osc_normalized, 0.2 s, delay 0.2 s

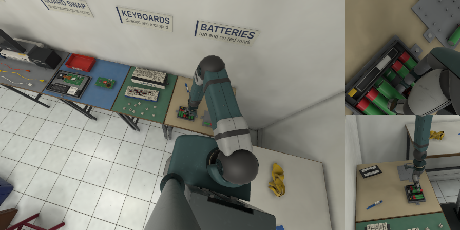R 426 187 42, -4 59 -81, 0 -81 -59, 5, tips 15 32 124, 16 58 125, 7 45 63. Camera -5 187 1040, 36 9 -93, 25 -97 0

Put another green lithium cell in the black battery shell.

[0.008, -0.002, -0.008, 0.000, 0.000, 0.000, 1.00, 0.000, 0.000, 0.000, 0.000, 0.000, 0.000, 0.000, 0.000, 0.000]
